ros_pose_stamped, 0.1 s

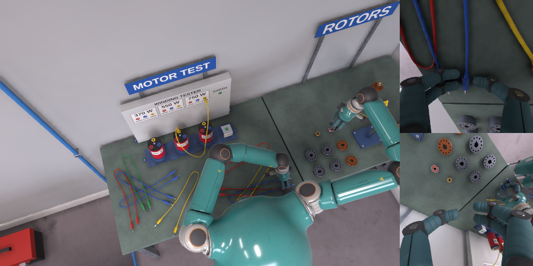R 358 -492 272, 9 19 -98, -71 70 7, 22, tips 0 -20 129, 12 19 131, -12 19 131. L 248 -261 1, -13 -19 -97, 98 -20 -9, 21, tips 0 19 128, 12 -19 130, -12 -19 130. Base. Camera -92 202 1548, 42 -9 -90, -30 -95 -5
right_pose: {position: {x: 0.3576, y: -0.4925, z: 0.2715}, orientation: {x: -0.381, y: 0.918, z: 0.073, w: 0.080}}
right_gripper: {position: 0.0221}
right_thumb: {thumb_x: 0.0000, thumb_y: -0.0205, thumb_z: 0.1293}
right_index: {index_x: 0.0115, index_y: 0.0187, index_z: 0.1307}
right_middle: {middle_x: -0.0115, middle_y: 0.0188, middle_z: 0.1306}
left_pose: {position: {x: 0.2482, y: -0.2609, z: 0.0006}, orientation: {x: 0.765, y: 0.633, z: -0.111, w: 0.032}}
left_gripper: {position: 0.0213}
left_thumb: {thumb_x: 0.0000, thumb_y: 0.0194, thumb_z: 0.1283}
left_index: {index_x: 0.0115, index_y: -0.0189, index_z: 0.1298}
left_middle: {middle_x: -0.0115, middle_y: -0.0190, middle_z: 0.1304}
base: {forward: 0.0000, left: 0.0000, turn_left: 0.000}

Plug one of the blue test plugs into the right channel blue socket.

right_pose: {position: {x: 0.3579, y: -0.4926, z: 0.2712}, orientation: {x: -0.381, y: 0.918, z: 0.073, w: 0.080}}
right_gripper: {position: 0.0222}
right_thumb: {thumb_x: 0.0000, thumb_y: -0.0206, thumb_z: 0.1294}
right_index: {index_x: 0.0115, index_y: 0.0188, index_z: 0.1307}
right_middle: {middle_x: -0.0115, middle_y: 0.0187, middle_z: 0.1305}
left_pose: {position: {x: 0.2472, y: -0.2606, z: -0.0015}, orientation: {x: 0.766, y: 0.633, z: -0.112, w: 0.031}}
left_gripper: {position: 0.0143}
left_thumb: {thumb_x: 0.0000, thumb_y: 0.0154, thumb_z: 0.1298}
left_index: {index_x: 0.0115, index_y: -0.0154, index_z: 0.1308}
left_middle: {middle_x: -0.0115, middle_y: -0.0145, middle_z: 0.1304}
base: {forward: -0.0001, left: 0.0000, turn_left: 0.000}
